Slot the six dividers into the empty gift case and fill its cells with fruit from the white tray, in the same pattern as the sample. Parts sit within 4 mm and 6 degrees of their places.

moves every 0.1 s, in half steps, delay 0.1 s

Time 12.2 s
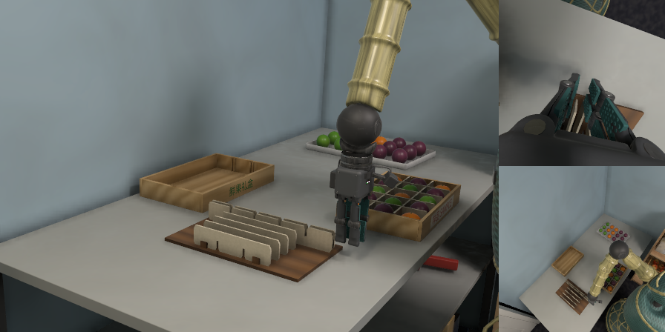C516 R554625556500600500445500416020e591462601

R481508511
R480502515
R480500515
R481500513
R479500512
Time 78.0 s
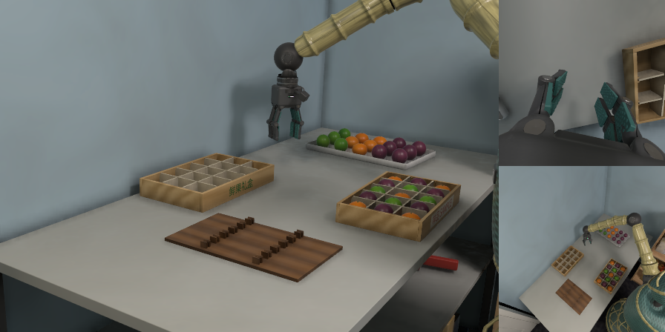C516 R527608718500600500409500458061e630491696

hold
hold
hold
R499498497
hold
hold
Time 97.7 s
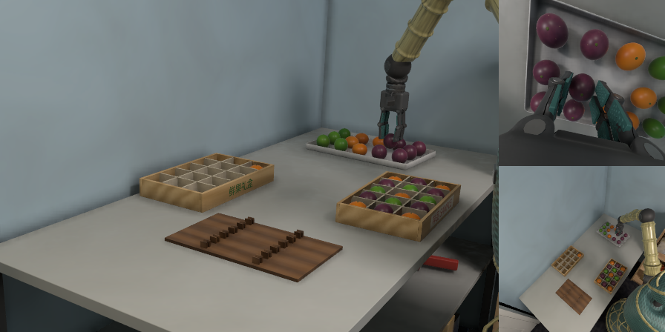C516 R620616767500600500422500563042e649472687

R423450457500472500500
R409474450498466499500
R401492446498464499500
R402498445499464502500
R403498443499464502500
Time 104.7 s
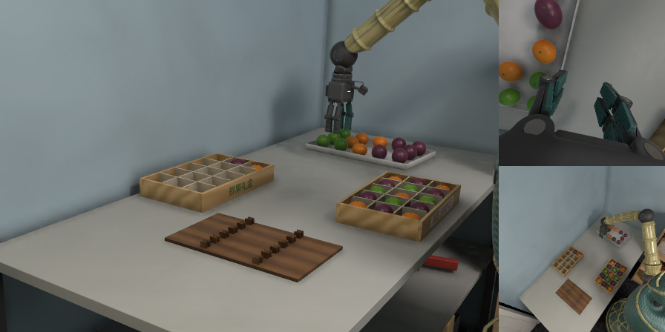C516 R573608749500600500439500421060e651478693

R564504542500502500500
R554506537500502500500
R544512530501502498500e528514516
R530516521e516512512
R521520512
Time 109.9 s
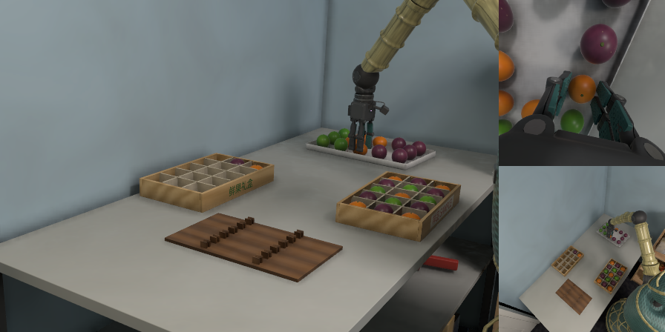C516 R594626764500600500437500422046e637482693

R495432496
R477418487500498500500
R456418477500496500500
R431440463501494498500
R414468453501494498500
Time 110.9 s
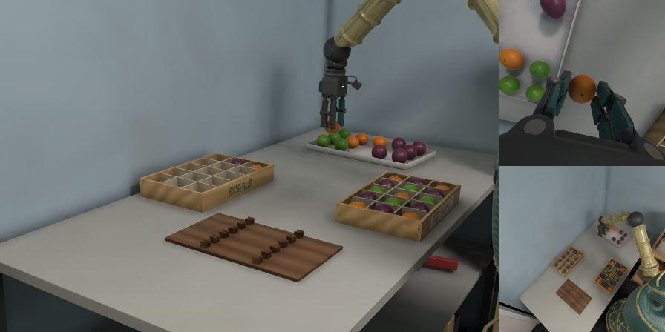C516 R565605749500600500444500417046e624472676

R401498446499492502500
R404498450499494502500
R402498449499492502500
R401500446500492500500
R401500446502492501500
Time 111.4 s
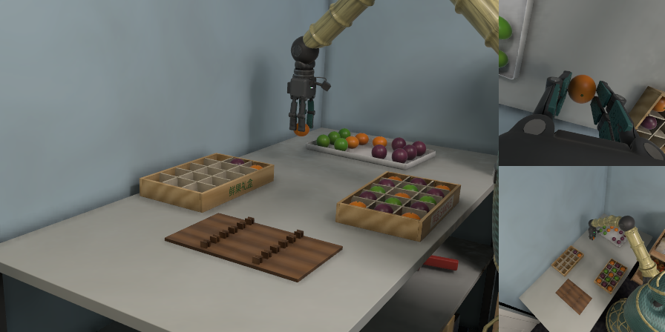C516 R539604735500600500450500413046e609476669

R401498446501492503500
R402498449499492502500
R402498449499494502500
R402500449500494500500
R403500447500492500500
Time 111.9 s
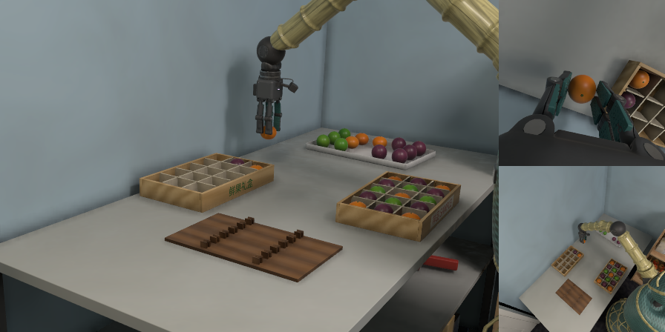C516 R512604721500600500456500410046e593482661

R405500448499492502500
R411500453501492503500
R422502459502494501500
R431508463500496500500
R444512469499496502500
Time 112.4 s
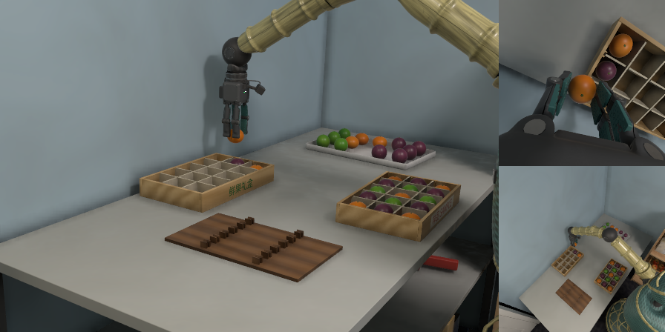C516 R488605708501600500462500407046e579493653

R459518478499496502500
R474520485
R486516491
R495510496
hold
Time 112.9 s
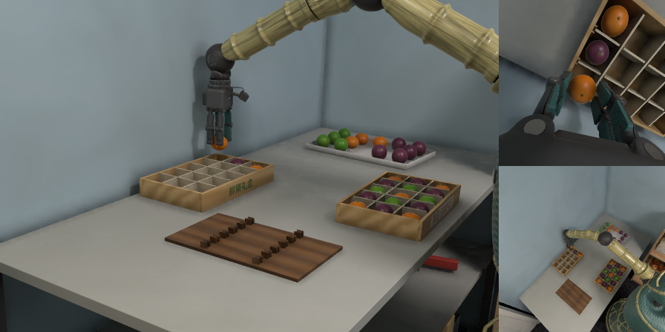C516 R478610703500600500465500406046e573501651

R500500500
hold
hold
hold
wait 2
R503506499
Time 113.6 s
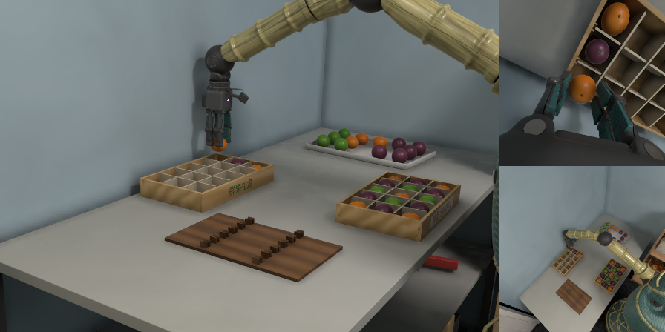C516 R478610703500600500465500406046e573501651

R504514500
R504526500
R503532499
R503532499
R500528500
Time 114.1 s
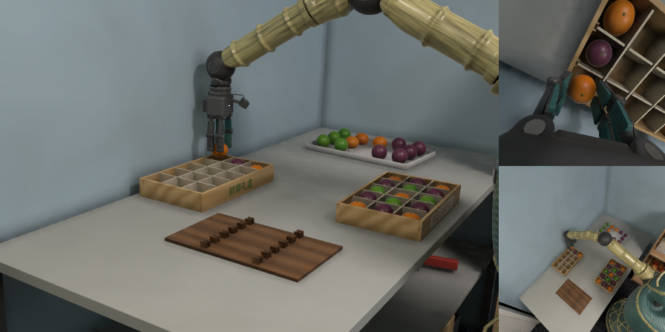C516 R478615703500600500465500407046e572503652

R500518500
R500508500
R501502498
R501500498500500500511
hold
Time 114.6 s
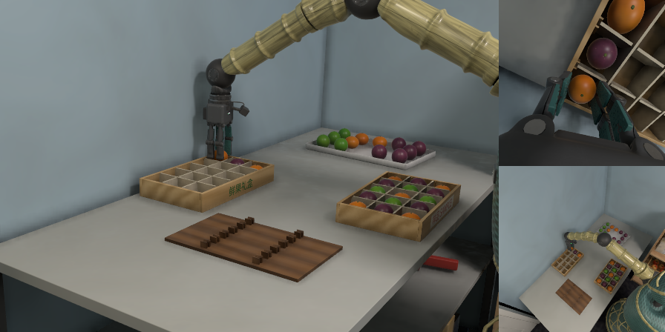C516 R478620703500600500465500407046e571505653

hold
hold
hold
hold
R500488500
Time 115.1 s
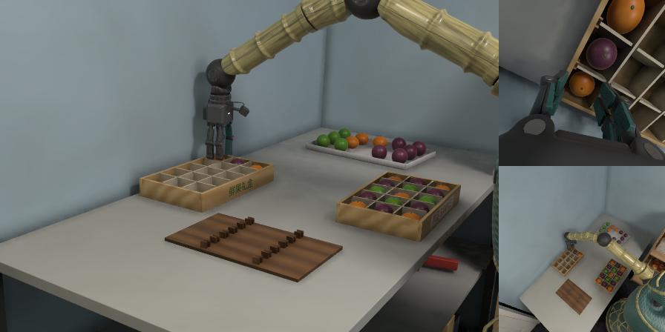C516 R478620703500600500465500407057e571505653

R500476500
R504458500
R514446502502504501500
R546452515502516501500
R577466524500526500500
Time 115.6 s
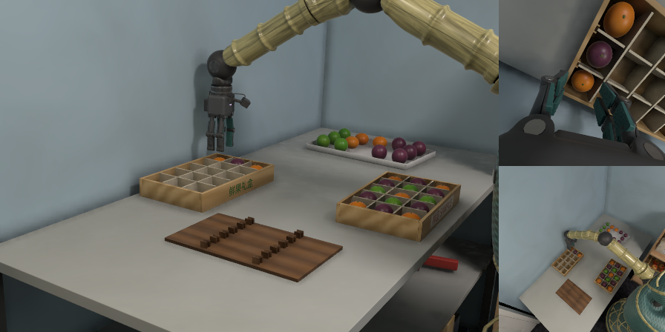C516 R480612703500600500463500407057e574500652

R596482530498532499500
R601492535498536499500
R605498535500536500500
R604500534501536498500
R604498532501536498500
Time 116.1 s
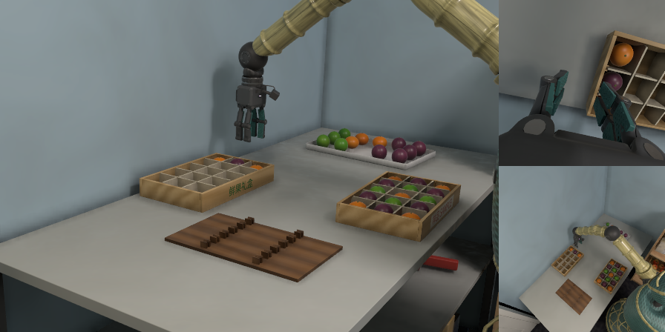C516 R501608711499600500441499419057e586484653

R604498534499536497500
R604498534498536499500
R604500534501536498500
R602500533501534498500
R602498533501534498500
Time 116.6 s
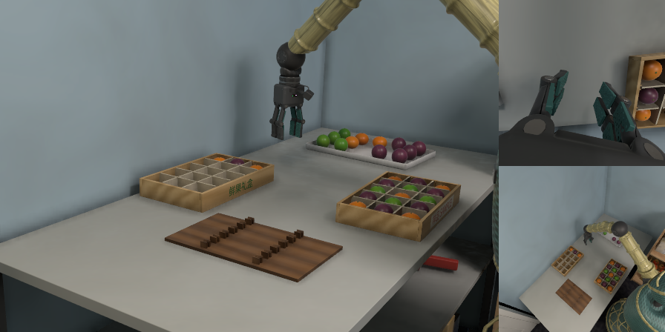C516 R532608721499600500416499446057e598474655

R604498534500536500500
R604498534500536500500
R602498533501536498500
R602498533501536498500
R602498533501534498500
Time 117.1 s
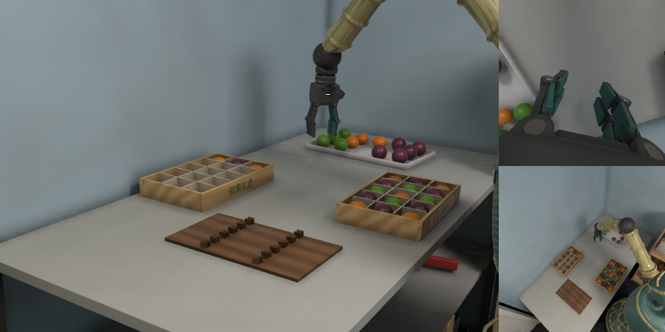C516 R560608730499600500403499477057e608467658

R602500533499534497500
R602500533499534497500
R602498533500536500503
R603498531500536500500
R602498533501534498500
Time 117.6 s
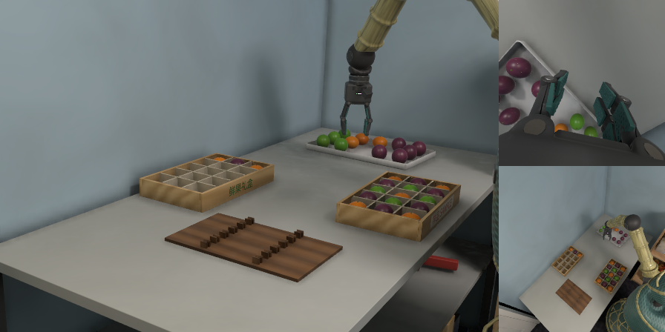C516 R587608739499600500401499510060e618464662

R602500533501536498500
R597498533501534498500
R595498529501532498500
R587500526501530498500
R576500523501526498500
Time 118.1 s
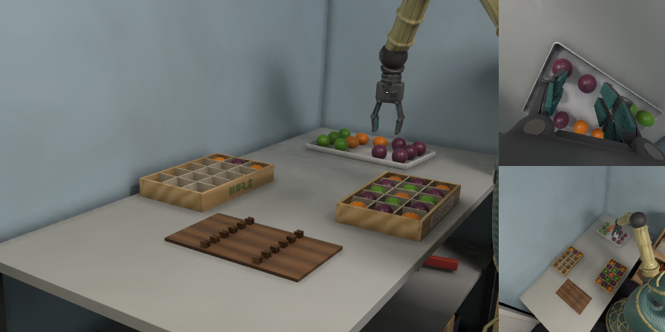C516 R614608748499600500409500541060e627463667

R566502520501524498500
R558506519500520500500
R548508516500516500500
R534512512501512498500
R525514508501508498500
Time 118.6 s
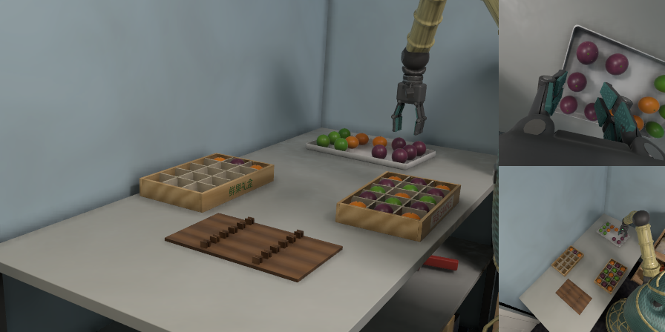C516 R631609754499600500419500559060e633464672

R513512502
R506508501500502500500
hold
hold
hold
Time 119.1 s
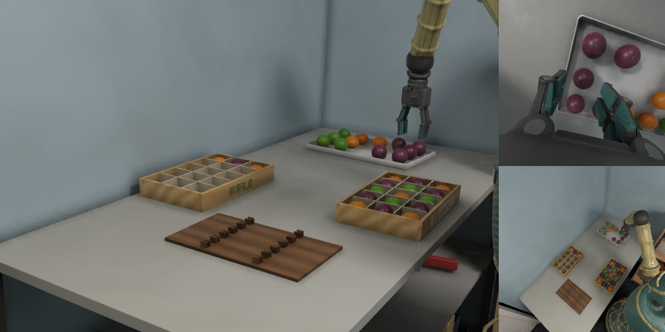C516 R635612755500600500422500563060e633466675

hold
R498508499
R498520499
R498534499
R498542499
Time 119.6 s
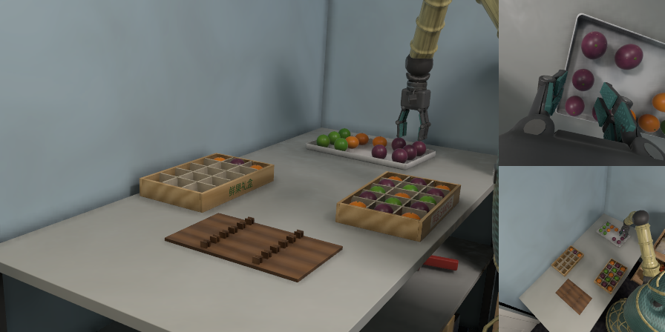C516 R635615755500600500422500563060e633467676

R499542502
R500536500
R499524497
R499510497
R501502498
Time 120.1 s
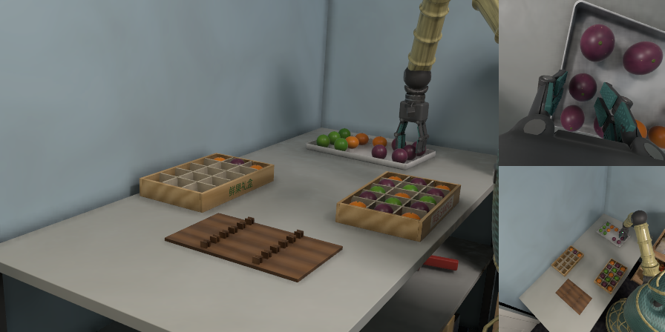C516 R634625756500600500422500562060e633472682

R501500498
hold
hold
R499498497500500500480
hold
R500498500
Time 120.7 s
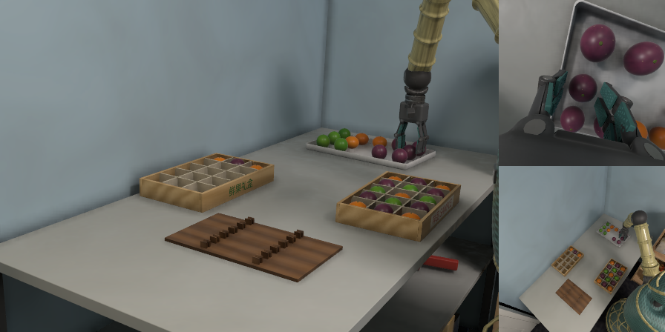C516 R634625755500600500422500562057e633472682

hold
hold
R501498498500500500495
hold
hold
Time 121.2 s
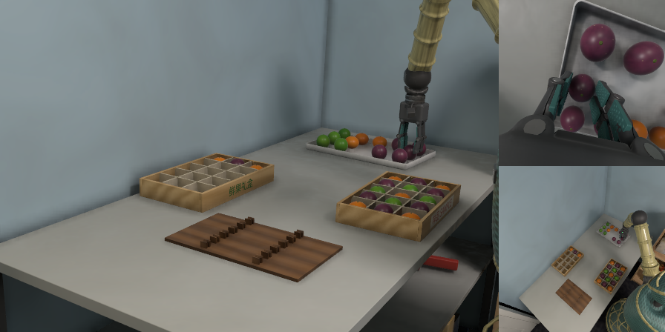C516 R634625756500600500422500563042e633473682

hold
R498488499
R498474499
R499450497
R495432496
R475422484500492500500
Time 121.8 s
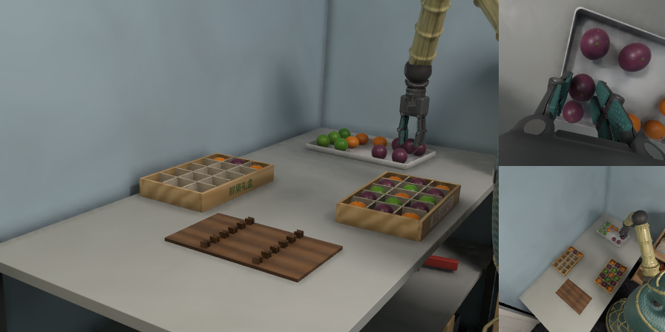C516 R634620756500600500422500562042e633469679

R450426470500482500500
R427448454501474498500
R411474445500470500500
R404492441500466500500
R404498441498466499500
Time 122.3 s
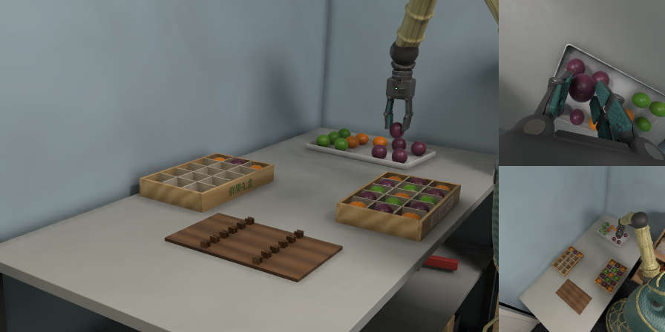C516 R617604745500600500411500545042e628460664

R402500440497466501500
R402500440499466502500
R404498441499466502500
R404498441499468502500
R404498441499468502500
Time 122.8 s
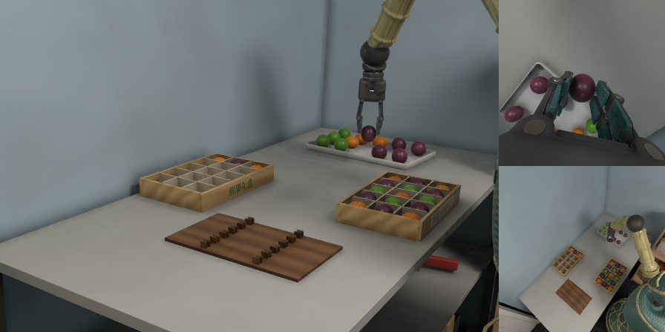C516 R591604729501600500401501515042e620458654

R402500440500466500500
R404500441500466500500
R402500440499466502500
R404498441499468502500
R406498442499468502500
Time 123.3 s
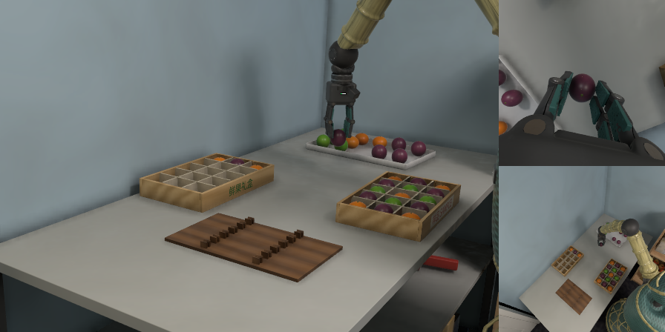C516 R565604713501600500401501484042e611459645

R405498439499466502500
R404500441499466502500
R404498441499466502500
R402500440499466502500
R402500440500466500500
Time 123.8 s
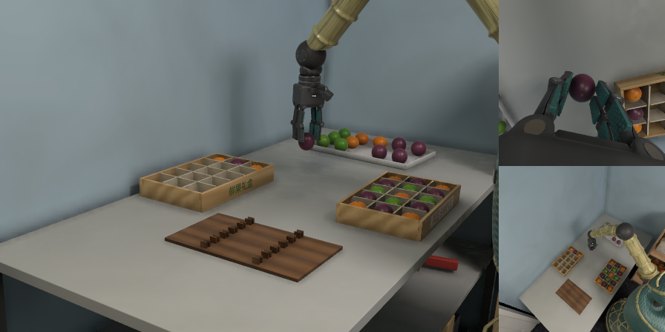C516 R540604697500600500411500454042e602462639

R404498441500468500500
R404498441499468502500
R408500443499468502500
R412502447499470502500
R419502451499472502500
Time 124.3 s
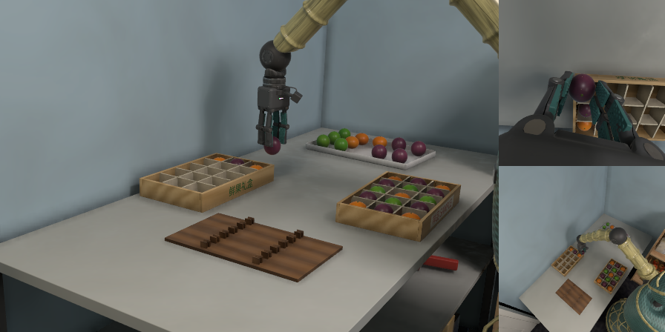C516 R514604682500600500429500430042e591468633

R431502458499476502500
R444506464500480500500
R457510473500484500500
R469514481500488500500
R483512490
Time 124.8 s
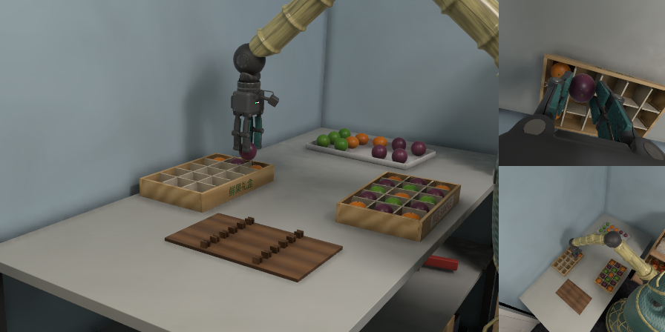C516 R498606672501600500444501417042e583474630

R494512495499498502500
hold
hold
hold
hold
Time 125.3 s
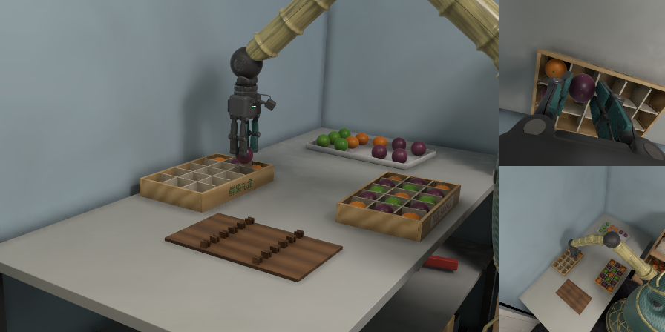C516 R497608671500600500445500416042e582476631

R498508499
R498518499
R498532499
R500540500
R500542500
R500536500
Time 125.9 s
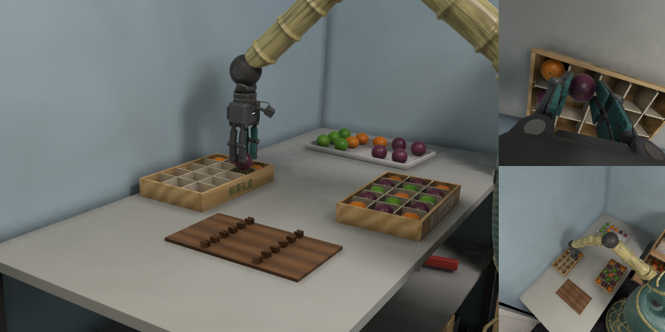C516 R496613671500600500445500416042e579480632

R500522500
R501510498
R501504498
R500500500500500500513
hold
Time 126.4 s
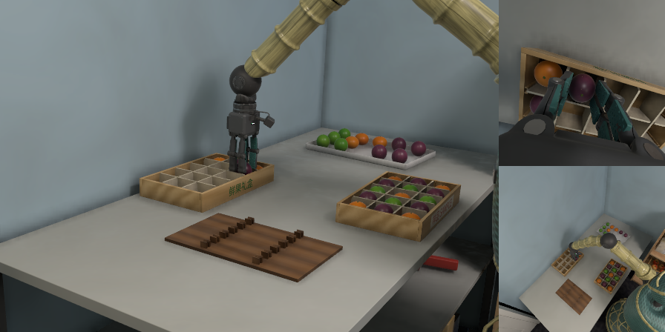C516 R496620671500600500445500416042e577483633

R500498500
hold
hold
hold
R500490500
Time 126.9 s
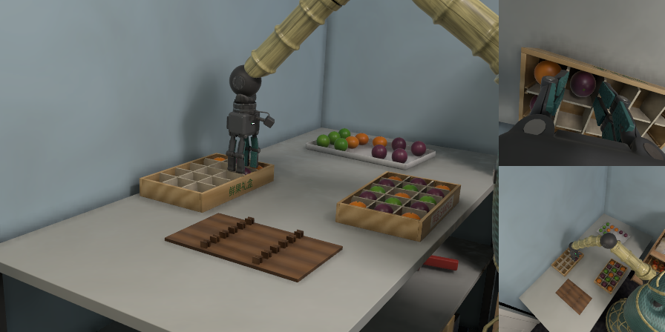C516 R496620671500600500445500416055e577483633

R500476500
R505456504
R511446514
R528452544
R544470574500502500500
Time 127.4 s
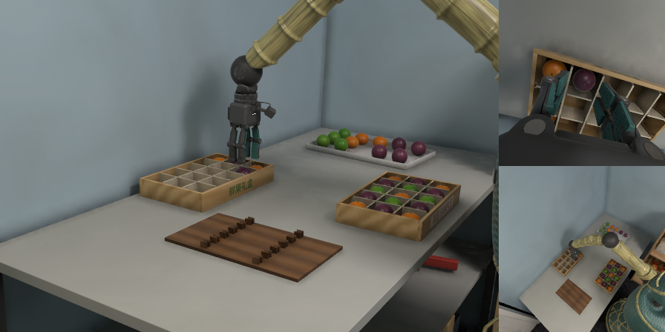C516 R497614672500600500445500416055e581478633

R555486590500504500500
R557494594
R557498594501502498500
R557500594
R558500596500502500500
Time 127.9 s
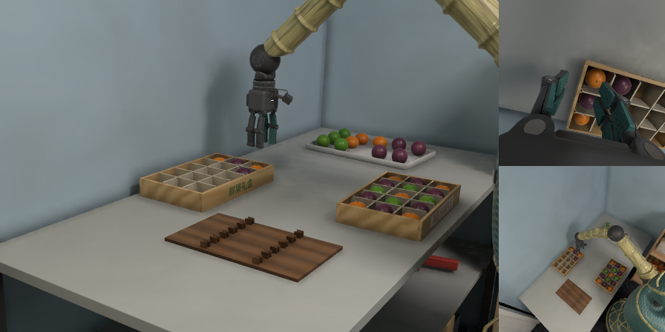C516 R511608695500600500444500417055e590475646

R557500594500504500500
R557498594
R557498594
R557498594502502501500
R557500594
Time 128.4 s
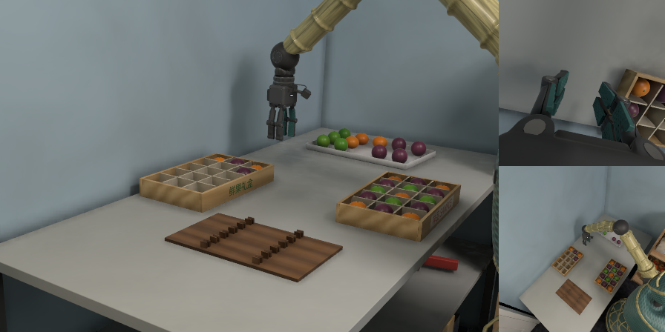C516 R526608721500600499442499418055e600477662

R557500594501502498500
R556500595501504498500
R556500593
R559500595
R557498594502502501500
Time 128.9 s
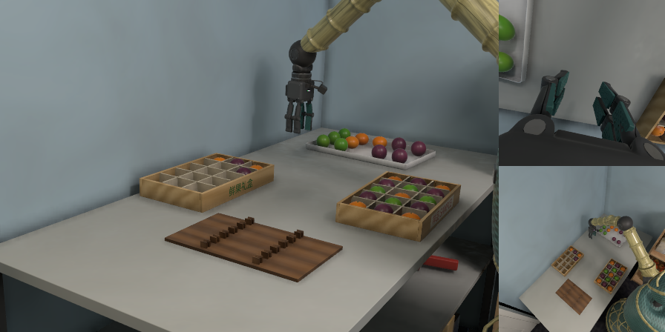C516 R540608745500600499440500420055e610481676

R556498593
R552498587501502498500
R550500581501502498500
R545502572
R541504564502502501500
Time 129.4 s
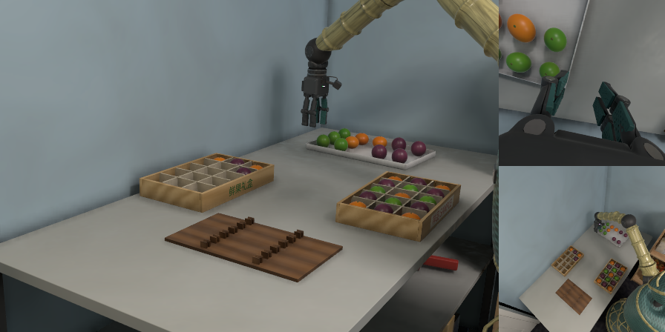C516 R556608772500600499439500421055e619489689

R532506553
R526510543
R520514532
R514516522500502500500
R508512511
